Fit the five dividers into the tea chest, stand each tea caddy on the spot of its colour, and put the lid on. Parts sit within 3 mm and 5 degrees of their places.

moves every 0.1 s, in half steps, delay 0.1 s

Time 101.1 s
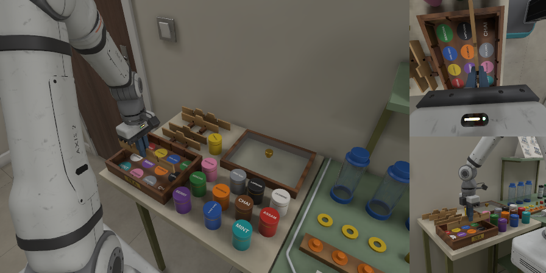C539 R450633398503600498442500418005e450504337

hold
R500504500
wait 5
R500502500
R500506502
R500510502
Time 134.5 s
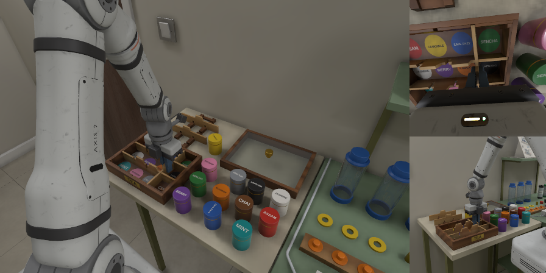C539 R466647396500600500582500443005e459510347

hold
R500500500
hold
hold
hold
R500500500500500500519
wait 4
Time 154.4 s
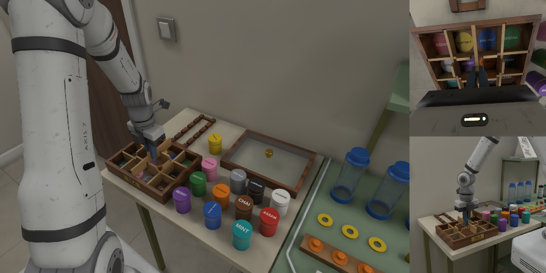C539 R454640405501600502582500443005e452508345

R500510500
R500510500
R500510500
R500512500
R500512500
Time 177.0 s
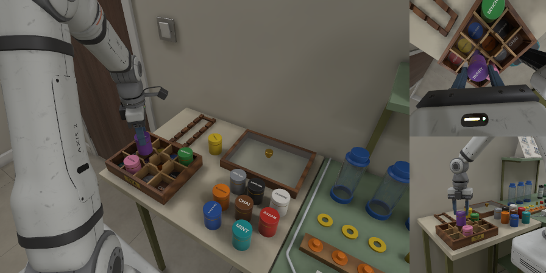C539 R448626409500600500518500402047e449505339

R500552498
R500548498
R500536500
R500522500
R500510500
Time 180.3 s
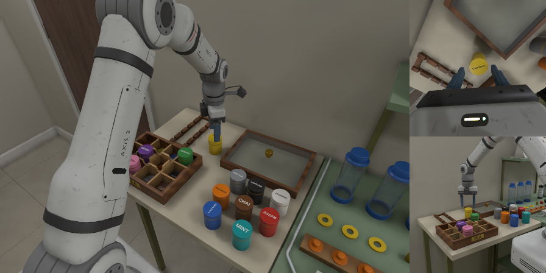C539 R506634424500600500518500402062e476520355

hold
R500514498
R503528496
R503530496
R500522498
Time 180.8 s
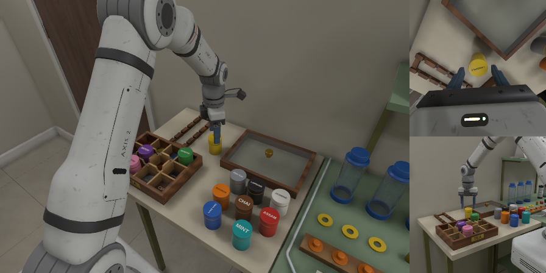C539 R506637424500600500518500402062e477521356

hold
R500504500
R500500500
hold
hold
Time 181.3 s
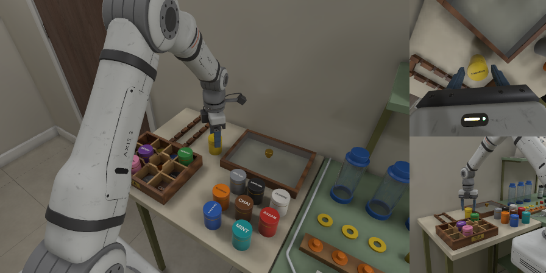C539 R506640424500600500518500402062e478522358

hold
R500500500500500500481
hold
hold
hold
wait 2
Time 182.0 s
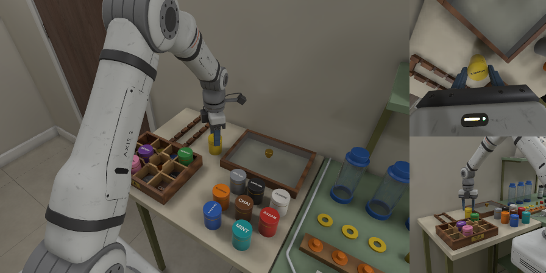C539 R506640424500600500518500402048e478522358

R500482500
R500452500
R498420500
R494400499
R470410498
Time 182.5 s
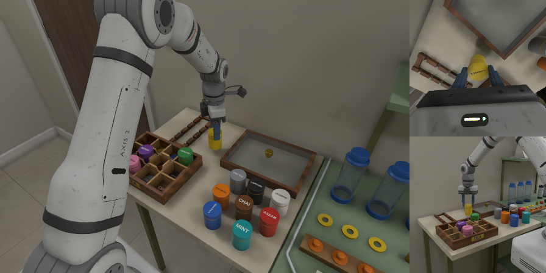C539 R506631424500600500518500402047e476519354

R431444496
R401476494
R389492494
R387498492
R387500493
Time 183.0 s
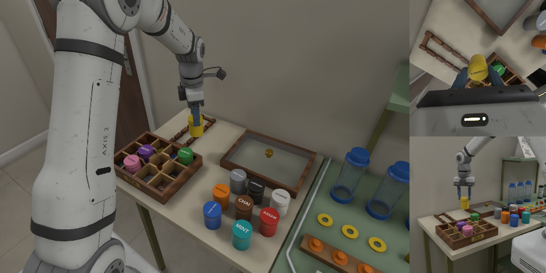C539 R487618423501600500518500402047e465511346

R391500494
R397502494
R418508494
R447518498
R474520499
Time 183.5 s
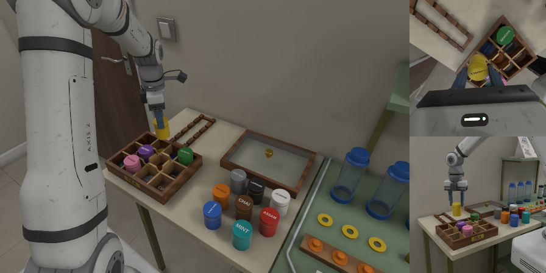C539 R460619421501600500518500402047e454508344

hold
R498500500
hold
hold
hold
R500520500
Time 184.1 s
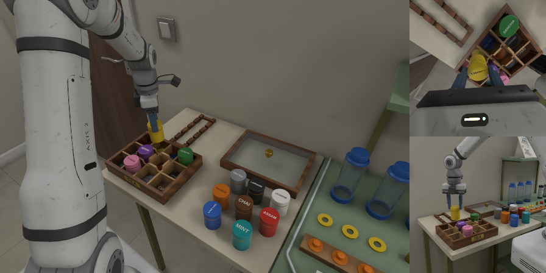C539 R456621421500600500518500402047e453509345

R500544500
R500562500
R500564500
R500554498
R500538498
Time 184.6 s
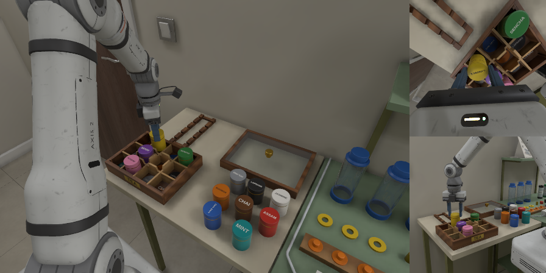C539 R456633421500600500518500402047e453513351

R500518500
hold
hold
hold
hold
R500500500500500500515
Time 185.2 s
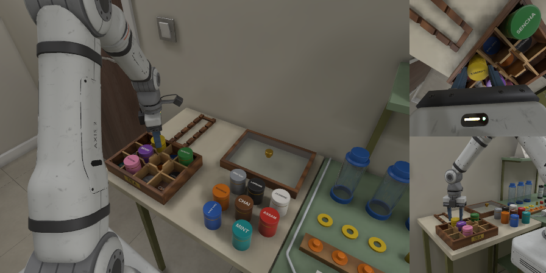C539 R456638421500600500518500402047e453515354

hold
hold
hold
R502494498
R509474494
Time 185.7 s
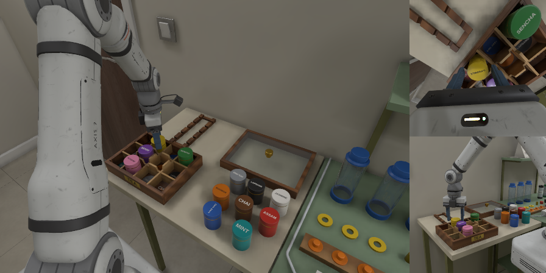C539 R456638421500600500518500402062e453515354

R521454486
R549462467
R580486449
R596498440
R598500440
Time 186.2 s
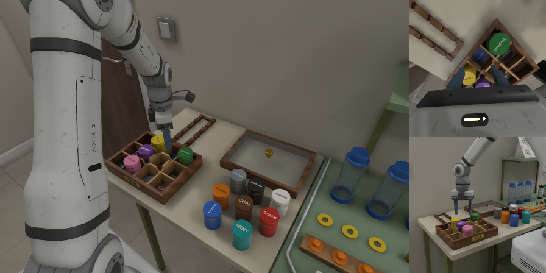C539 R469631413500600500518500402062e457510347

R596500440
R598500440
R598500440
R596498440
R596498440
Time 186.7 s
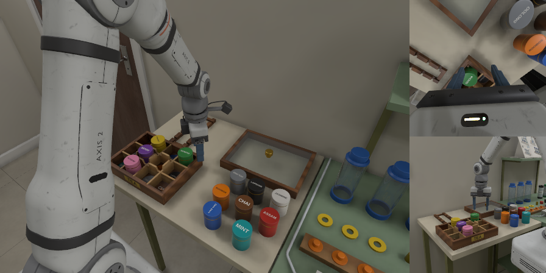C539 R495631397500600500518500402062e468506338

R596500440
R593502443
R584502450
R560510463
R535520479
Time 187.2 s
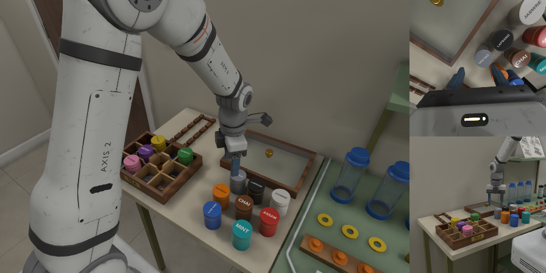C539 R519632382500600500518500402062e478506331

R516516491500500500500
hold
hold
hold
hold
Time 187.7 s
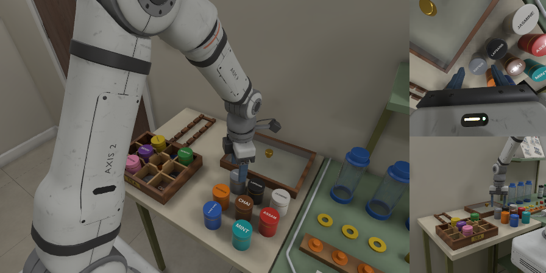C539 R522634380500600500518500402062e482507331

hold
R498516500
R498530498
R500532498
R500522498
hold
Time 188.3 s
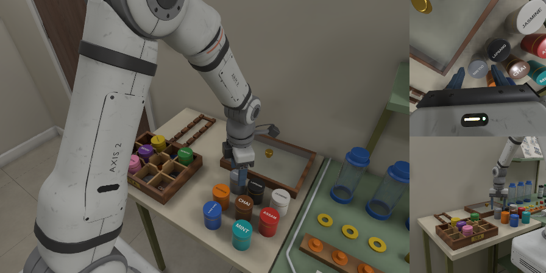C539 R522639380500600500518500402062e484509334

R500502500
R500500500
hold
R500500500500500500481
hold
hold
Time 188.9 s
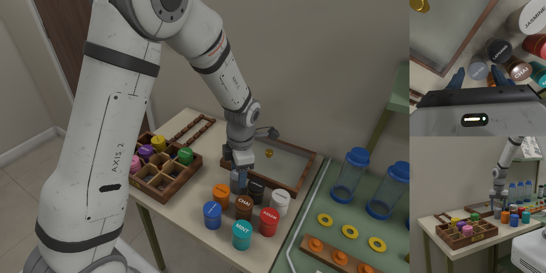C539 R522640380500600500518500402062e484509334

hold
hold
hold
R500494500
R500468500
R498438500
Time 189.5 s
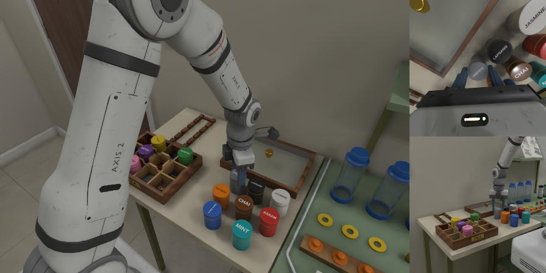C539 R522640380500600500518500402047e484509334

R496412499
R487404502
R456424505
R421456508
R398482510
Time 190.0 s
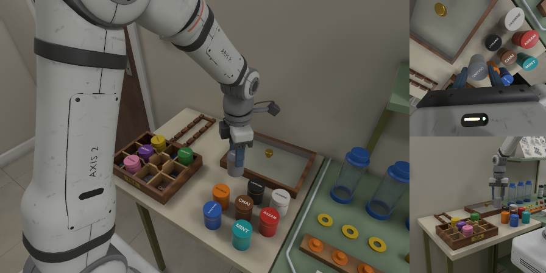C539 R518620380500600500518500402047e474502323

R392496511
R392500511
R391500513
R391500513
R391500513
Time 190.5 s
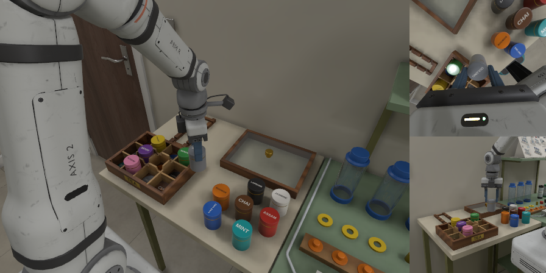C539 R490618383500600500518500402047e462498319

R391500513
R391502513
R396504512
R406506510
R433514507
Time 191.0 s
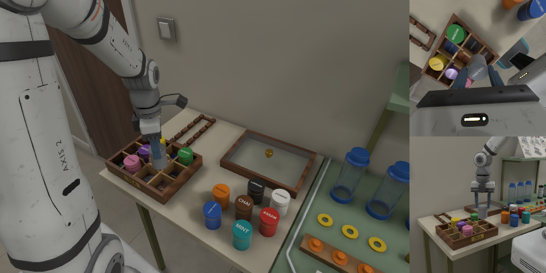C539 R461618387500600500518500402047e453497318

R462522505500500500500
R485518503
hold
hold
hold
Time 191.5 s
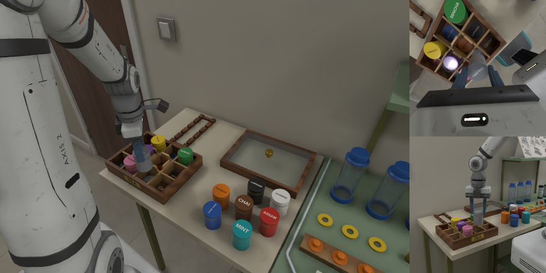C539 R451622388500600500518500402047e451498321

hold
R500520502
R498544502
R498562502
R500566500
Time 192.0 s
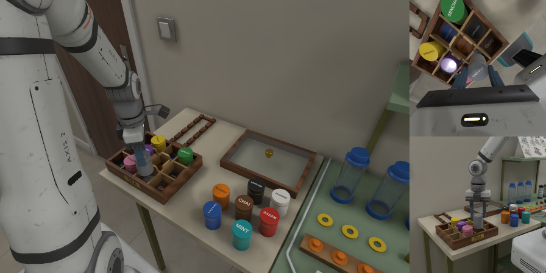C539 R451628388500600500518500402047e451499325

R500554498
R500536500
R500518500
hold
hold
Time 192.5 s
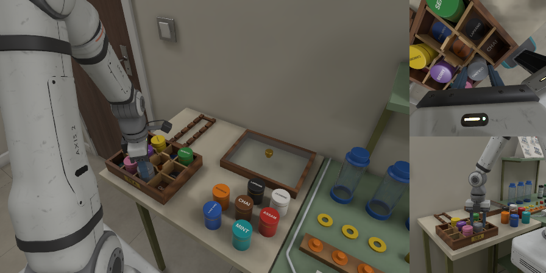C539 R451638388500600500518500402047e451503335

R500500500500500500515
hold
hold
hold
R500496498
R507472495
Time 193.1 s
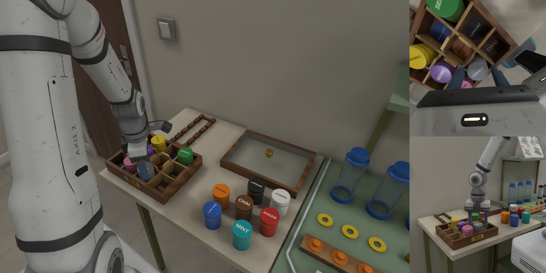C539 R451638388500600500518500402062e451503335

R517452487
R546462466
R572486445
R588498436
R589500432
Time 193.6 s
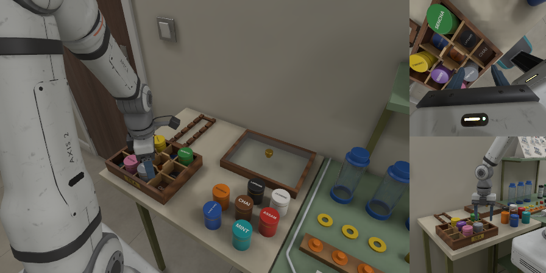C539 R460631382500600500518500402062e454499324

R589500432
R589500434
R591500435
R589500434
R589500434
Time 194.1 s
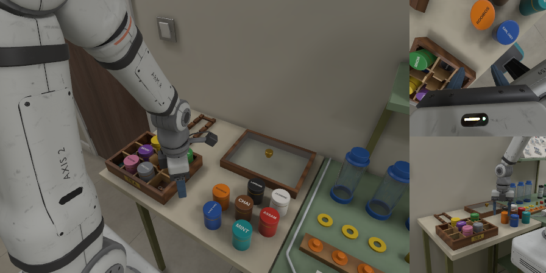C539 R484631364500600500518501402062e461497314

R591500435
R591500435
R591500435
R586500438
R577504444
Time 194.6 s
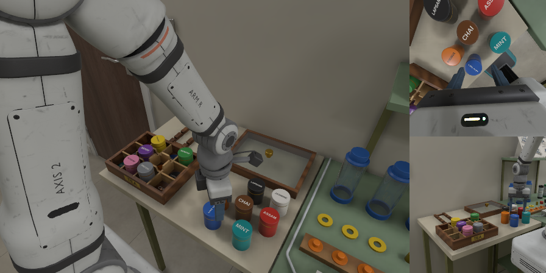C539 R507631346500600500518500402062e467497309

R555512458
R535520477
R516516489
R505506497500500500500
hold
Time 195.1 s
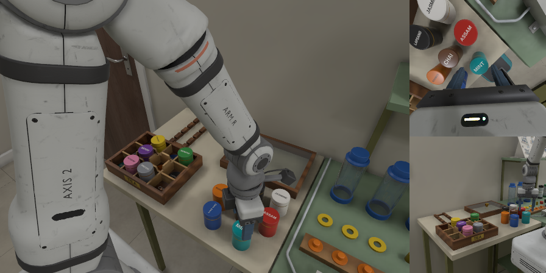C539 R520634337500600500518500402062e475499309

hold
hold
R503508496
R503518495
R503528495
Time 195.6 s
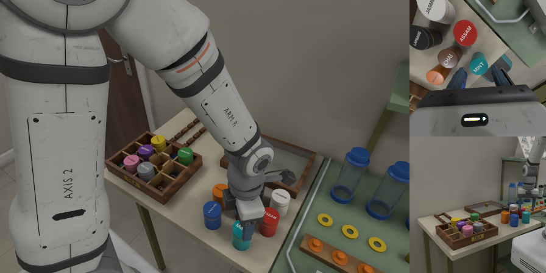C539 R520635336500600500518500402062e476499309

R500530498
R498520500
R500506500
hold
hold
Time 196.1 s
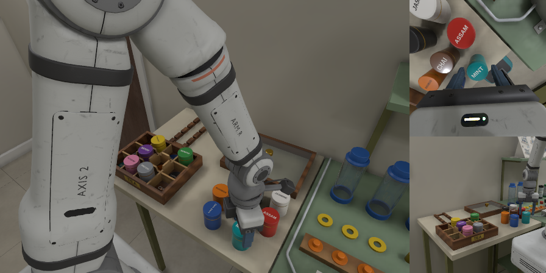C539 R520641336500600500518500402062e481501312

R500500500500500500481
hold
hold
hold
hold
hold
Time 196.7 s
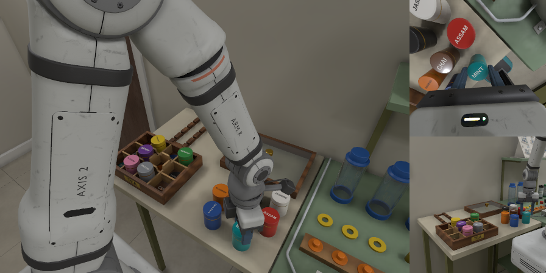C539 R520640336500600500518500402047e481501312

R500494500
R500470500
R500440500
R498412502
R491404506
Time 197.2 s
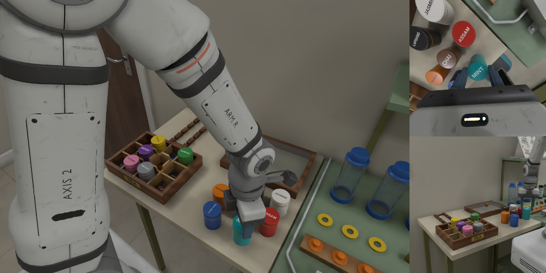C539 R520632336500600500518500402047e475499308

R464424525
R436456546
R418482561
R414496564
R414502564
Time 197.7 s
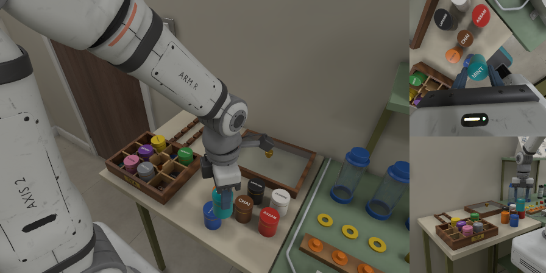C539 R506618346501600500518499402047e458495300

R412502564
R411502566
R411502566
R411502566
R411500566
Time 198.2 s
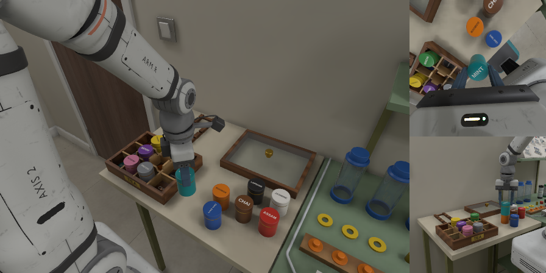C539 R483618363501600500518500402047e455495302

R411500566
R411502566
R411502566
R411502566500500500500
R411502566
